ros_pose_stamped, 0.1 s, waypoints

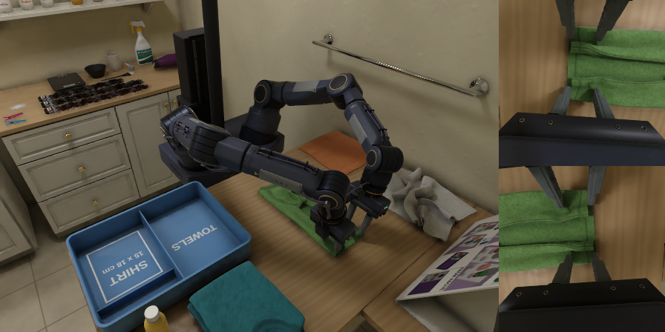R 644 -65 33, 0 21 -98, 100 -1 0, 34. L 643 38 31, -1 -21 -98, -100 1 1, 40. Base. Camera 964 -587 733, -63 48 -61, 60 80 0
right_pose: {position: {x: 0.6440, y: -0.0646, z: 0.0329}, orientation: {x: -0.705, y: -0.701, z: -0.075, w: 0.075}}
right_gripper: {position: 0.0340}
left_pose: {position: {x: 0.6425, y: 0.0382, z: 0.0315}, orientation: {x: 0.700, y: -0.706, z: 0.071, w: 0.078}}
left_gripper: {position: 0.0395}
base: {forward: 0.0000, left: 0.0000, turn_left: 0.000}

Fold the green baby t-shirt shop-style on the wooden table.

right_pose: {position: {x: 0.6435, y: -0.0646, z: 0.0201}, orientation: {x: -0.707, y: -0.699, z: -0.074, w: 0.076}}
left_pose: {position: {x: 0.6417, y: 0.0385, z: 0.0200}, orientation: {x: 0.703, y: -0.703, z: 0.072, w: 0.076}}
left_gripper: {position: 0.0336}
